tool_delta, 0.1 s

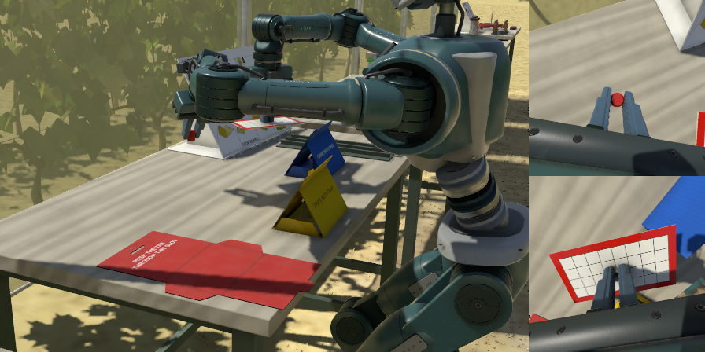R 13 337 1533, 1 100 0, 88 0 47, 8. L -163 367 1482, -27 82 51, 88 0 48, 17. Base. Camera 503, 1 30 95, 100 -2 0

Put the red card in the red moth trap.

R500500500500500500492 L500500500500500500483 B501526551
